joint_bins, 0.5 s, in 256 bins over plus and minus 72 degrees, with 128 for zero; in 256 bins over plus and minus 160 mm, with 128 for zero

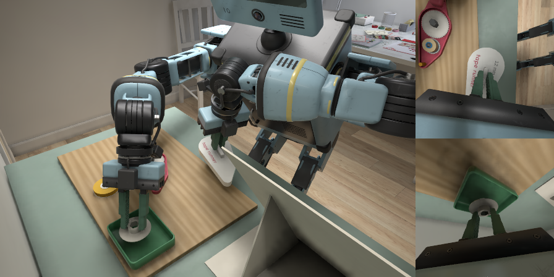R joints 129 0 -81 49 -101 71 -164, 726 41 68, 40 27 -88, -55 83 1, 25. L joints 147 27 -96 107 120 -75 141, 436 25 96, -13 -26 -96, -89 45 0, 9. Torso joints 266. Base. Camera 945 429 544, -63 -54 -55, -65 76 -1

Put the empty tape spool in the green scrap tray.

124 129 126 132 125 124 132 1 128 128 128 128 128 128 128 1 128 128 128 128
